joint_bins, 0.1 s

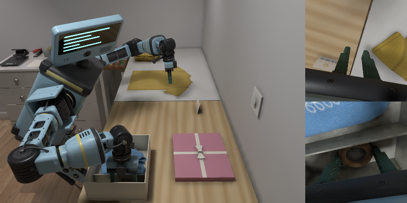R joints 134 89 -97 117 82 -97 118, 403 -505 825, -1 -18 -98, 100 -1 -1, 67. L joints 134 35 -82 86 -83 97 -127, 590 182 940, 7 -10 -99, 0 100 -10, 26. Torso joints 280. Base. Camera 569 -1177 1581, -6 87 -50, 100 4 -4

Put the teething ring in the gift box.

127 128 128 128 127 129 128 147 128 128 128 128 128 128 128 60 128 128 128 128
